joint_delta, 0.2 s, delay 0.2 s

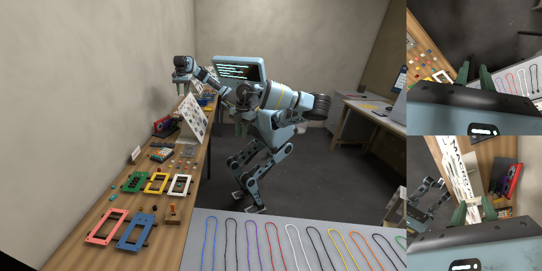R joints 167 30 -99 75 -58 107 -10, 543 -194 318, 2 4 -100, 84 -54 0, 36. L joints 19 121 41 104 125 -100 53, 433 383 251, -1 0 -100, -34 94 0, 26. Torso joints 241. Base. Camera 886 1026 645, -34 -82 -46, -92 38 -1

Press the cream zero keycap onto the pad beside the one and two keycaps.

R516623480553450520735464 L500500500500500499500500 B500500500
